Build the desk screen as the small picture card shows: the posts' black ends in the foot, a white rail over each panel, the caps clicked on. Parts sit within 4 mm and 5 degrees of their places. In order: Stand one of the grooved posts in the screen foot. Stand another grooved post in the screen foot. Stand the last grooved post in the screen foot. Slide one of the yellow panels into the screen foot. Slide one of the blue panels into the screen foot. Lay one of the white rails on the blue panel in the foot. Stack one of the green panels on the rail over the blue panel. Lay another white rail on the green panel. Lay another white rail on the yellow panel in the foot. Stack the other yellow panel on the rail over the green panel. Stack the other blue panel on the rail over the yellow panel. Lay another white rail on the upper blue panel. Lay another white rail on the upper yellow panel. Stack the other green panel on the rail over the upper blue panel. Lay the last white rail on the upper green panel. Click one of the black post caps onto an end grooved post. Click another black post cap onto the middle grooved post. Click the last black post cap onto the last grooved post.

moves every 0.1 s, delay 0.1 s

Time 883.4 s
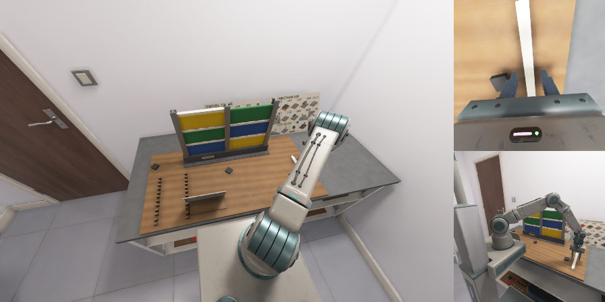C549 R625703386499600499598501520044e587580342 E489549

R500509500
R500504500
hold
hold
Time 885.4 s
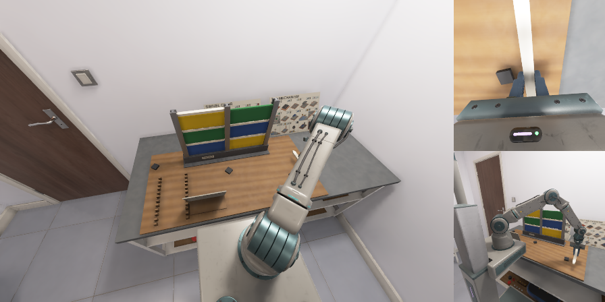C549 R623690386500600499597500526019e583570338 E489549

R480452509499484500500
R477449510499483500500
R475448511499482499500
R473449512499482499500
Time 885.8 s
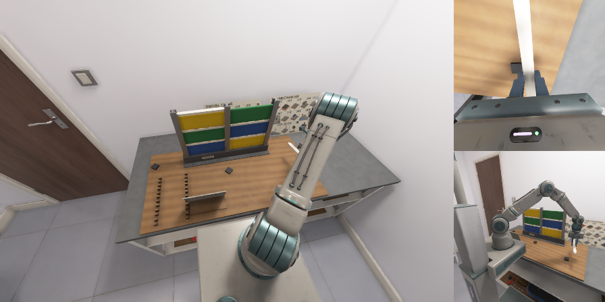C549 R614669390501600498588500548019e575556334 E489549

R470451514499482500500
R469453514499482500500
R468454515500482500500
R467454515500483500500
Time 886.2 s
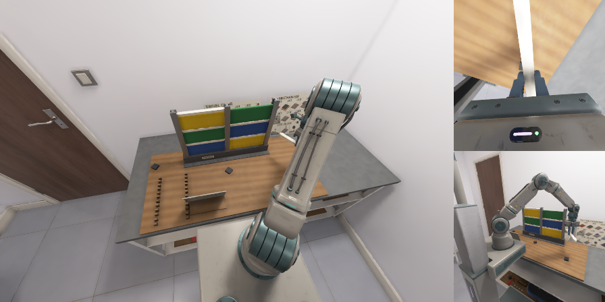C549 R601649395502600498572500569019e567546329 E489549

R467454515500483500500
R467454515500483501500
R467454515500483501500
R468454514500484501500
